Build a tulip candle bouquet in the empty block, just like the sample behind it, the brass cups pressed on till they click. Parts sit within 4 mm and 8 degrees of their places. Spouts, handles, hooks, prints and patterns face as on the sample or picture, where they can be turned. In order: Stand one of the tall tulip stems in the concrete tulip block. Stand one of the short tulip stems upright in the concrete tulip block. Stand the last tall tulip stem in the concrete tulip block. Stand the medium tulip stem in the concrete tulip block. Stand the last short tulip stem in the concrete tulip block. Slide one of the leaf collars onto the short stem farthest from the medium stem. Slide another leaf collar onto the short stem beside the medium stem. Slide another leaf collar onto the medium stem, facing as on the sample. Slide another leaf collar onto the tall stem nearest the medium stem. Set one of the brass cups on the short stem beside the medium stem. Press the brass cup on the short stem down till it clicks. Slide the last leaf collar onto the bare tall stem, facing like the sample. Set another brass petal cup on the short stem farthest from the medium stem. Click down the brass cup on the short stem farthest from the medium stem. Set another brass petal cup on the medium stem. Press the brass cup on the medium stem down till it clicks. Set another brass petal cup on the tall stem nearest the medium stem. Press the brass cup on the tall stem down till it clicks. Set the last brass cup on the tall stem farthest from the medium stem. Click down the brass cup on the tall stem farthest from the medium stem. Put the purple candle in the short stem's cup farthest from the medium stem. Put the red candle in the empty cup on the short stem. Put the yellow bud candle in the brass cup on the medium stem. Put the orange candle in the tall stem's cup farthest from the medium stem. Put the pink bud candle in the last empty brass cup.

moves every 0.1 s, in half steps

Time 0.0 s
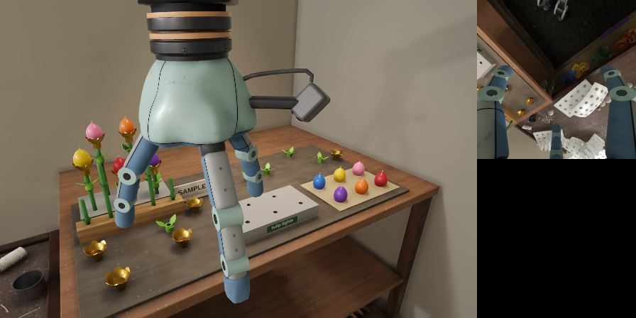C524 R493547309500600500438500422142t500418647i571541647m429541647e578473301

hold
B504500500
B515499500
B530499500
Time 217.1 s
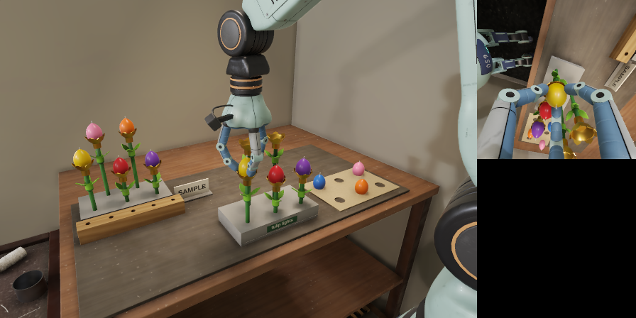C524 R504571389500600501468499595030t500477645i520511646m480511646e559469334

Rm508493496
hold
hold
hold
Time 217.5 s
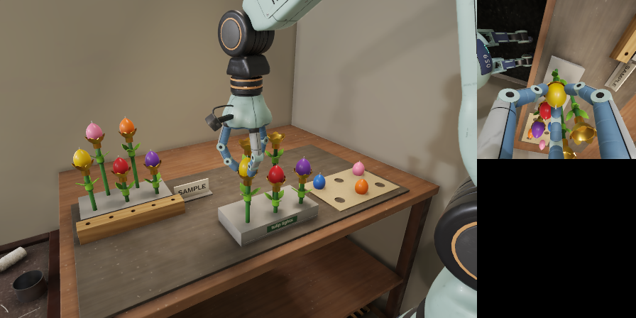C524 R504571389500600501468499595030t500477645i519511646m479511646e559469334

R500500500t500506498i494496497m507495497
Rt500502499i498499499m503498499
R498500501t500499500i501500500m499501500
Rt500497500i503502500m497502500
R500500500t500495500i504502500m496502500
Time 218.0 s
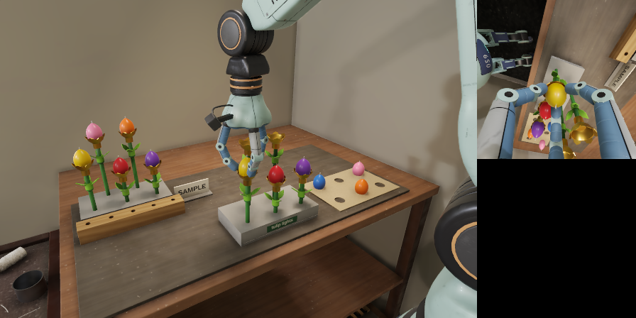C524 R504571389500600501468499595035t500475646i521512646m477512646e559469334

R500496500t500491500i508505500m492505500
R501478502t500493501i507504501m494504501
R506458503
R524442512
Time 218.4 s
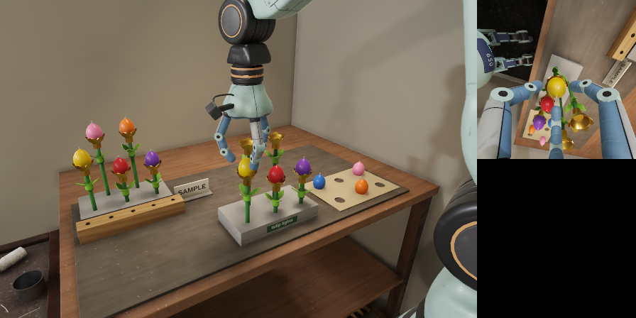C524 R505565390499600501468499595050t500467647i528516646m471516647e561468333

R543438522m500501500
R566454535t500501500
R582476545
R590494550
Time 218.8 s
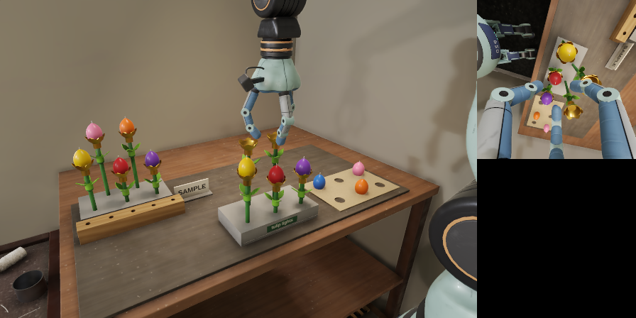C524 R521556398499600500468499595050t500467647i529516647m471517647e565467328

R590508550
R591518549
R591522549
R589526548
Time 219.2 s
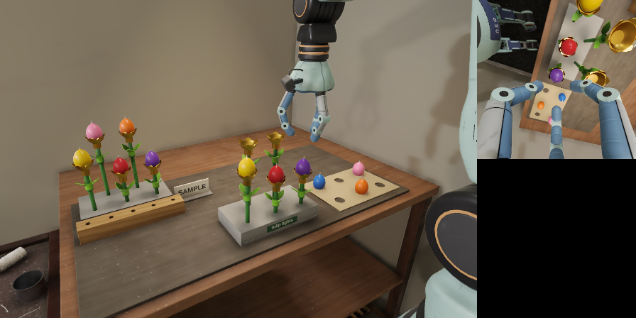C524 R541560409499600500468499595050t500468647i529516647m471517647e565467330

R589530548
R589534548
R588536546501498497500
R586540547
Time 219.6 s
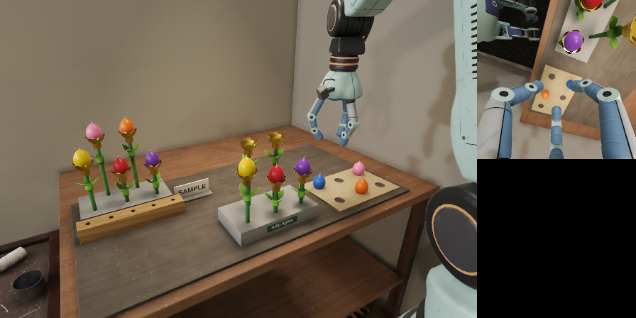C524 R560567419499600500467500594050t500468647i529516647m471517647e564469338

R585544546
R582550545
R579558542
R570568538
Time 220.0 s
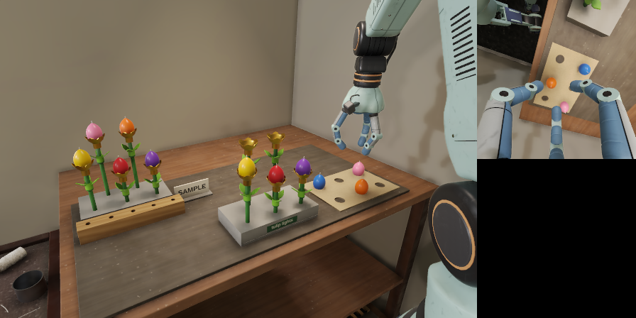C524 R577578428499600500467500594050t500468647i529516647m471517647e566472351

R561576534
R542578523
R523572513
R509558504
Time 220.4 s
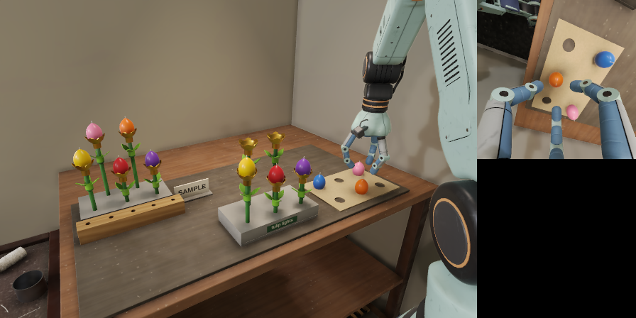C524 R585594433500600500467500594050t500468647i529516647m471517647e570478365

R503540501
R500520500
R500506500
hold
hold
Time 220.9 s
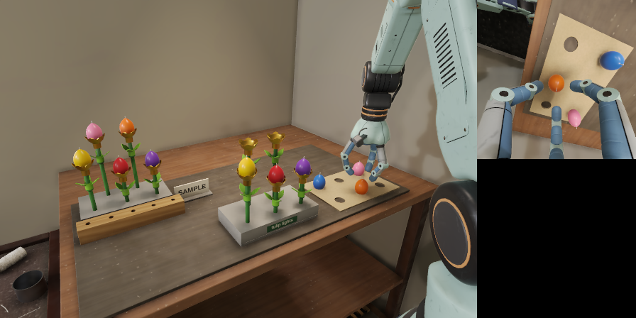C524 R585598433500600501467499594050t500468647i529516647m471517647e571479368

R500518500
R500536500
R500544500
R500544500t500506500i495497500m505497500
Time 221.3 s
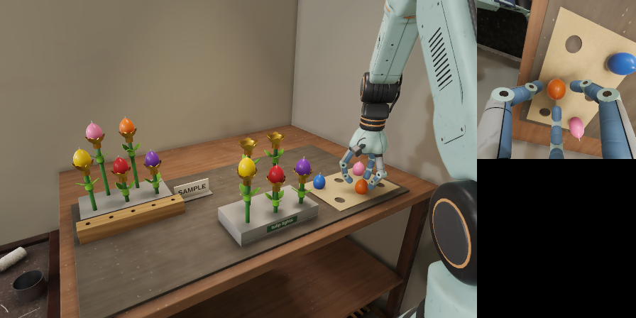C524 R586605433500600500467500594050t500468647i529516647m471517647e571482371

R500530500t500512500i490494500m510494500
R500512500i490494500m510494500
R500502500t500502499i496498499m504498499
Rt500505498i493496497m508496497
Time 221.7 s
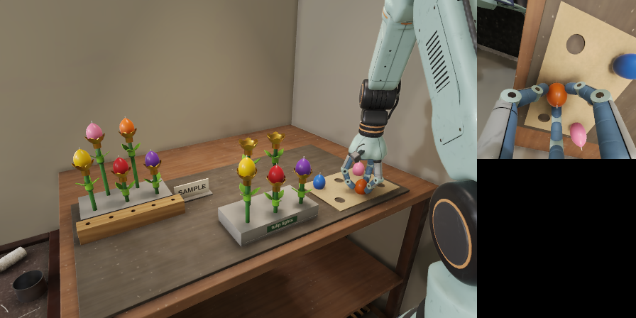C524 R586608433500600501467499594032t500477646i521512647m479512647e571483374

Rt500509496i489494495m511493495
hold
hold
R500478500
R497452499
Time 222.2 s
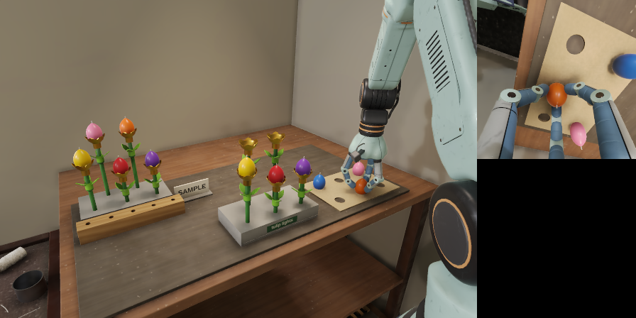C524 R586606433500600501467500594029t500478646i520511646m480511646e571482373

R484430495
R468416490
R451414488500498500500
R440418484500496500500
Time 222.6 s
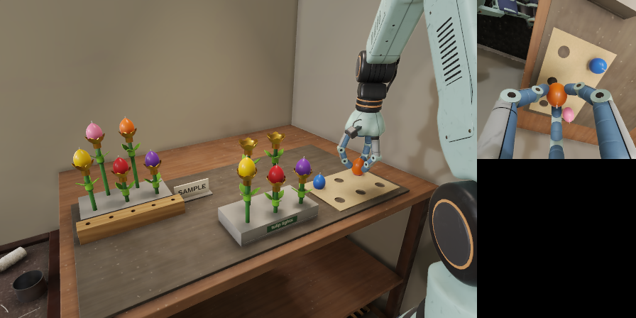C524 R579589431500600501467499594029t500478646i519511646m480511646e568476361

R430422483498494501500
R427426482498494501500
R424430479500492500500
R421432478500492500500
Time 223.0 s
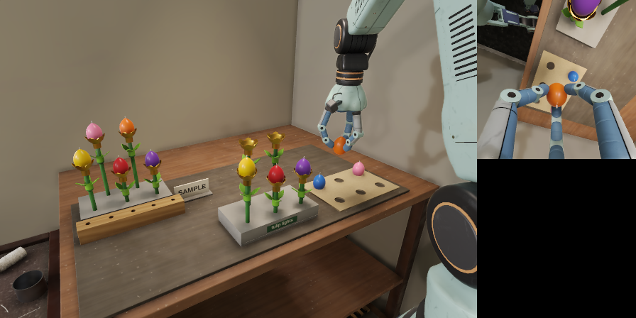C524 R563573427501600501462499592029t500478646i519511646m480511646e564471348

R419434479498492501500
R417434480498492501500
R417434480499492503500
R419436479499494503500
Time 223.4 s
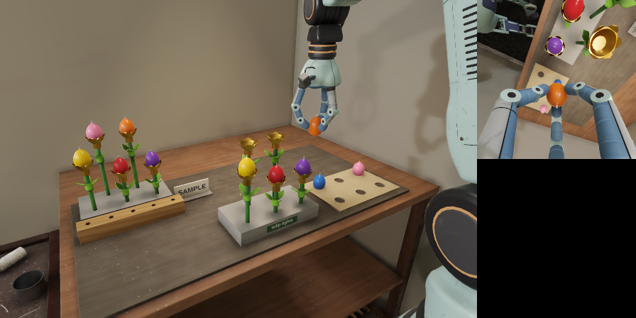C524 R545558422500600501456499590029t500478646i519511646m480511646e562469340

R419440479500494500500
R416446478500494500500
R424468481499494503500
R437494483
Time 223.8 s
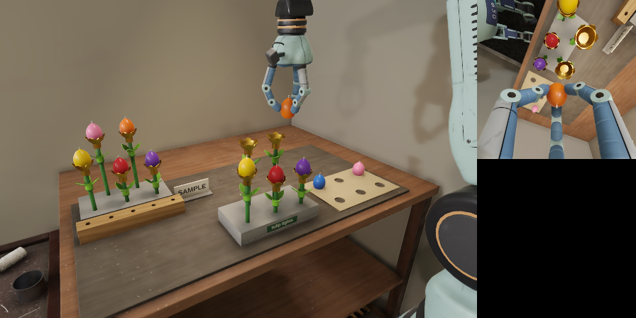C524 R527547417500600501452499588029t500478646i519511646m480511646e561469338

R464518492498498501500
R487528498
R498520501
R502506499m510495495
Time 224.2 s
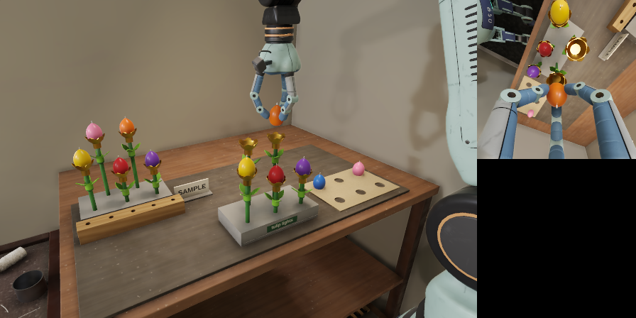C524 R522551416500600500452500588029t500478646i519511646m480511646e560470340

hold
hold
R498518501
R497534499
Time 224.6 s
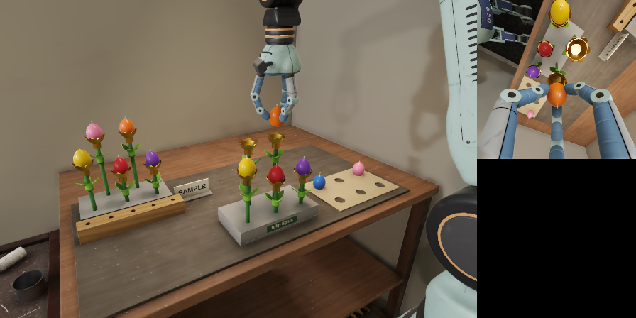C524 R522553416500600501452499588029t500478646i520511646m481512646e559470340

R499536498
R500532500
R500526500
R500518500
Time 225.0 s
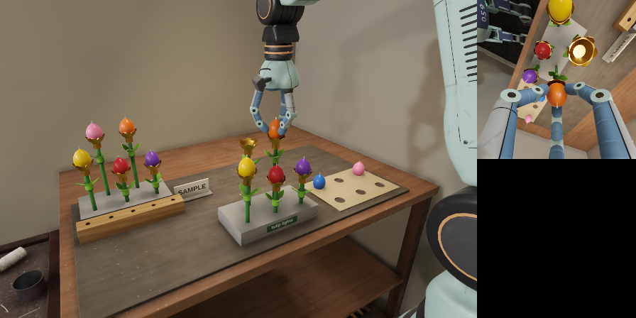C524 R522560416500600500452500588029t500478646i520511646m481512646e559470342

R502510499
hold
R500500500
hold
Rt500506498i492496497m507496497
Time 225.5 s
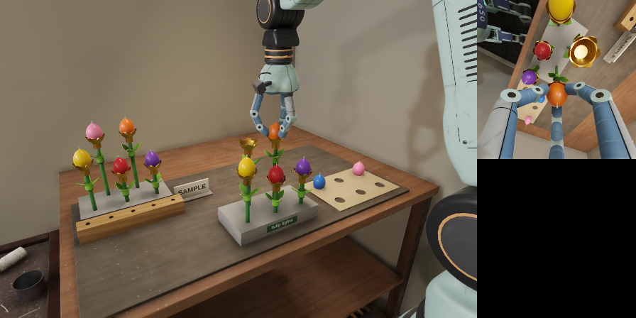C524 R522561416500600501452500588029t500478646i520511646m481512646e558470342

Rt500502499i497499499m502498499
R500498500t500499500i501501500m499501500
Rt500497500i503502500m497502500
Rt500495500i504502500m496503500
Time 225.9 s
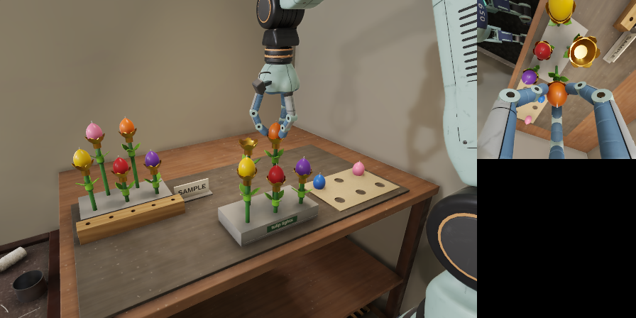C524 R522561416500600501452500588033t500476646i522512646m479513646e558470342

Rt500490500i508505500m492505500
R500496500i507504500m493503500
R500476500
R504456503
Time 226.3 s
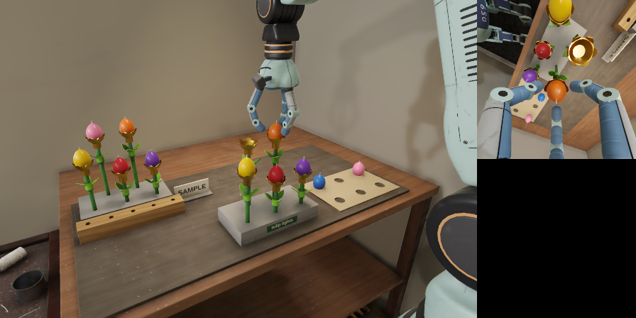C524 R522557416500600501452499588050t500467646i529517646m472516646e559470341

R523442513
R543440527i499500500
R565468542t500504499i495497499m505497499
R582504552t500499500i500500501m499500500
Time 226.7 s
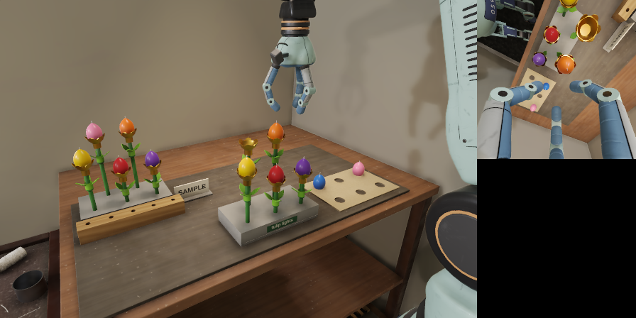C524 R533548423500600500452499588047t500468646i527516646m473515646e560470341

R586528556t500503499i496498499m504498499
R585540555t500499501i502501501m498501501
R583548551
R581554550
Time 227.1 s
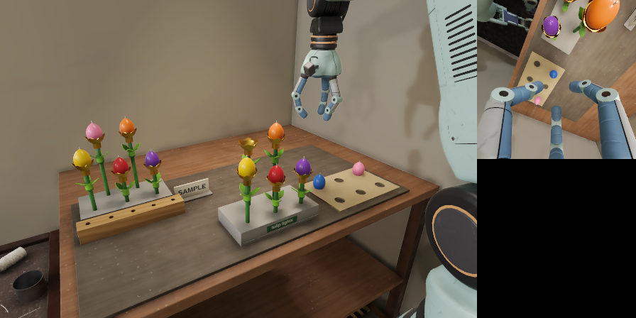C524 R552557434500600500452500588048t500468646i528516647m472516646e562472350

R579556551
R579556551
R580556548
R577556548
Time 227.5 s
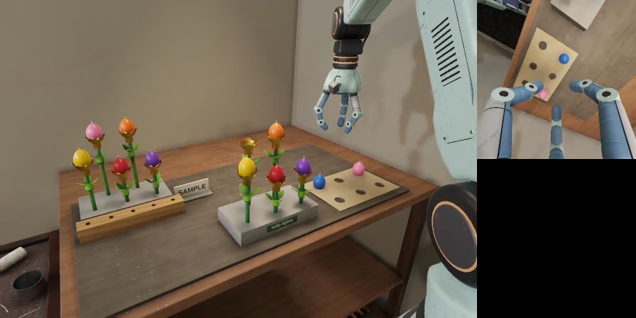C524 R570570445500600500452500588049t500468647i528516647m472516647e565477362

R578556549
R577558548
R574562547
R568566543
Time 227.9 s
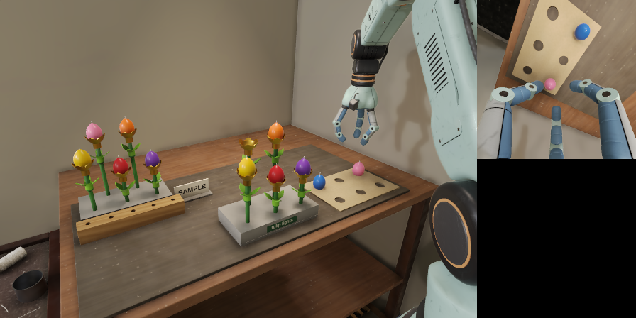C524 R586583456500600500452500588049t500468647i528516647m472516647e572484376

R554570535
R538568525
R520556512
R506540503
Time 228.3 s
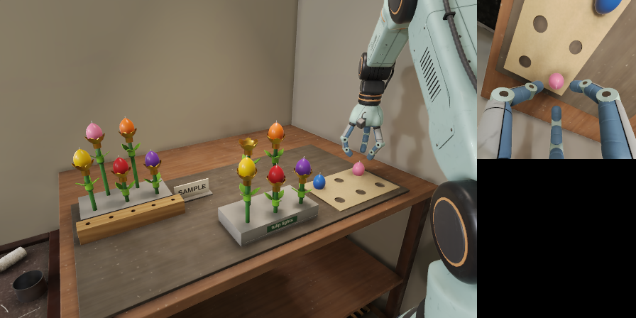C524 R594596460500600500452500588049t500468647i528516647m472516647e577492385

R500520500
hold
hold
hold
R500518500
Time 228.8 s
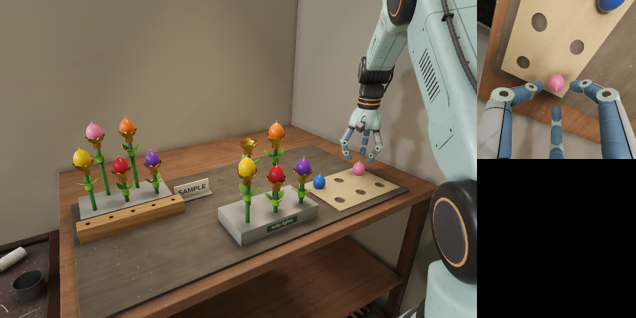C524 R593598460500600501452500588049t500468647i528516647m472516647e577493386

R499536498
R499544498
R500544500t500506500i494497500m505497500
R500530500t500512500i489494500m510494500
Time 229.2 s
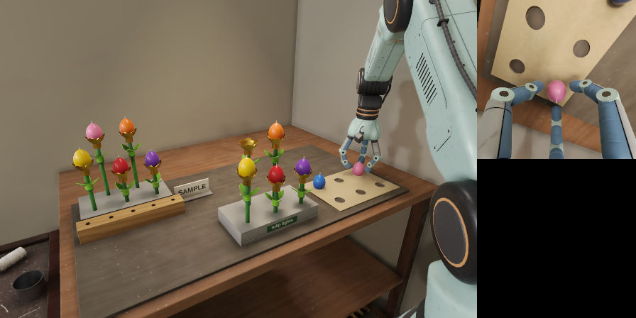C524 R593606460500600500452500588048t500469647i528516647m472516647e577496389

R500512500m510494500
Rt500503499i495497498m505498499
Rt500505498i492495496m508496497
R500502500t500508496i489493494m511494494
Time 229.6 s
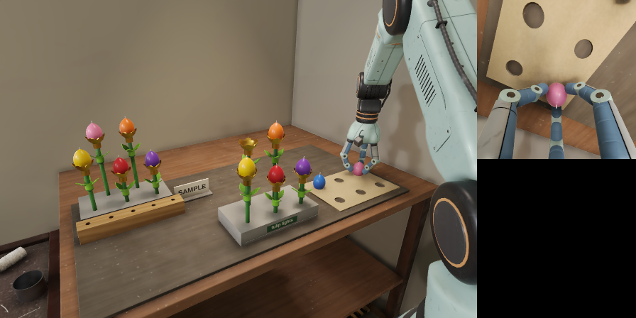C524 R593608460500600501452500588032t500476647i520512647m479512647e577497390

hold
Ri490495496
Rm509494496
R500496500
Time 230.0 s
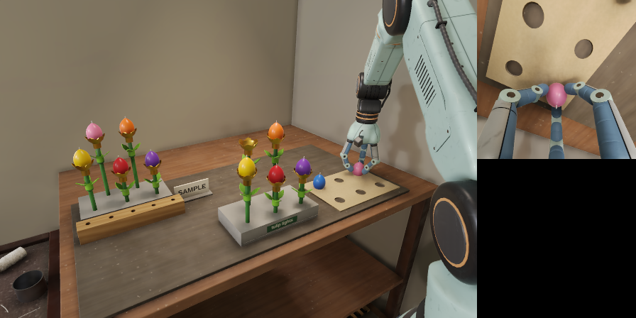C524 R593608460500600501452500588030t500478646i520511646m480511646e577497390

R497476499
R494452497
R480432488
R463422477
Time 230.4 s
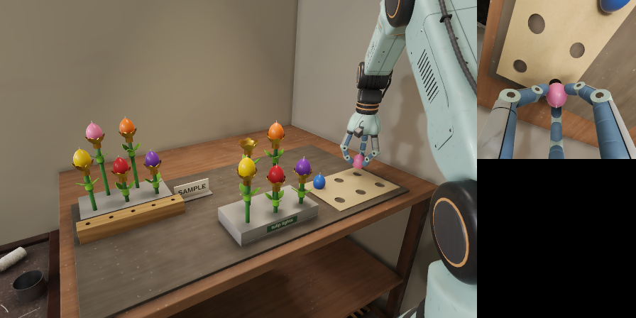C524 R591599459500600501452499588030t500478646i520511646m480511646e576493385

R447418467
R437424461
R430430458
R427434455
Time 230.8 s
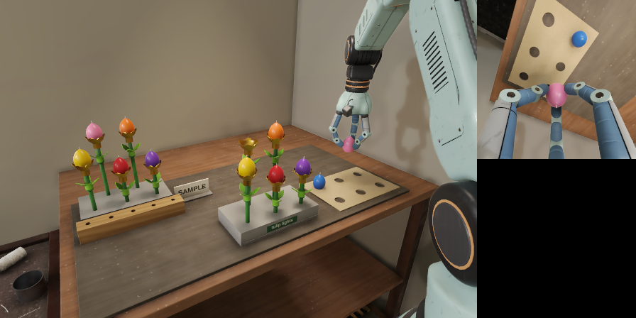C524 R578582451501600501452499588030t500478646i520511646m480511646e569482372

R424438454
R423440452
R423442452
R423442452
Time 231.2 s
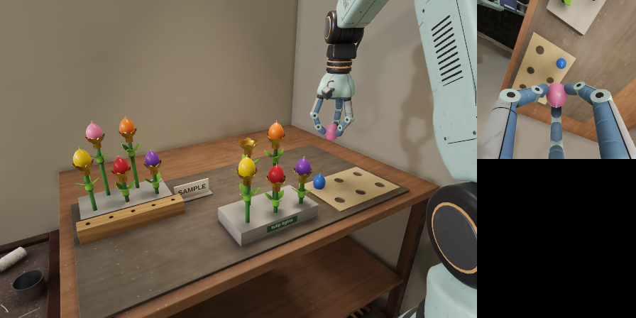C524 R561569440501600501452499588030t500478646i520511646m480511646e563475359

R421442453
R421442453
R423444452
R421444453
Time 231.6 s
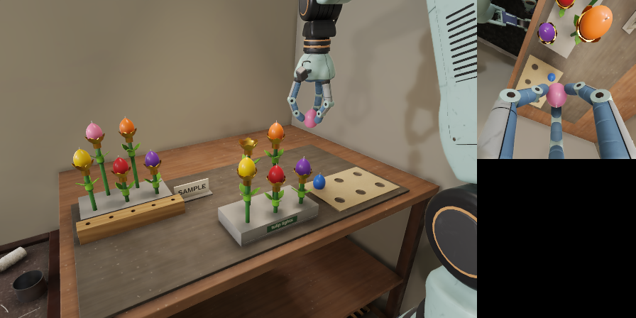C524 R544556430501600501452499588030t500478646i520511646m480511646e561471347

R420446452
R418450451
R418454451
R417458449
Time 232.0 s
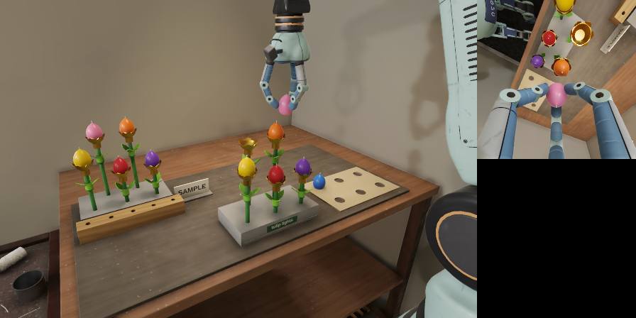C524 R526545419501600501452499588030t500478646i520511646m480511646e560470340

R413470446
R414488448
R431520459
R455548474
